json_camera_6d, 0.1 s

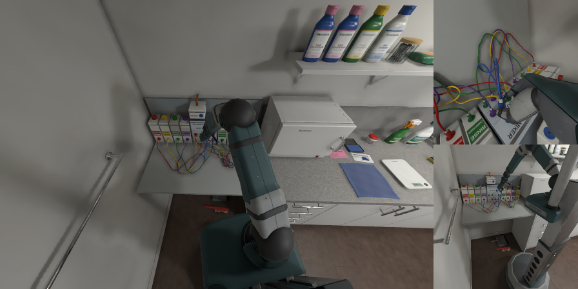R -40 -45 980, 42 1 91, -88 25 41, 3, tips 15 35 124, 17 61 125, 7 45 63. Base. Head -10 49. Camera 1790, 0 -65 -76
{"arm": {"position": [-0.040, -0.045, 0.980], "rotation": [0.227, 0.967, -0.112, -0.877, 0.253, 0.407], "gripper": 0.003, "thumb": [0.015, 0.035, 0.124], "index": [0.017, 0.061, 0.125], "middle": [0.007, 0.045, 0.063]}, "base": [0.000, 0.000, 0.000], "head": [-0.170, 0.861]}

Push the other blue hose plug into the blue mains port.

{"arm": {"position": [-0.061, -0.081, 0.980], "rotation": [0.366, 0.920, -0.139, -0.839, 0.390, 0.379], "gripper": 0.000, "thumb": [0.019, 0.063, 0.111], "index": [0.021, 0.034, 0.112], "middle": [0.007, 0.045, 0.063]}, "base": [0.000, 0.000, 0.000], "head": [-0.170, 0.861]}
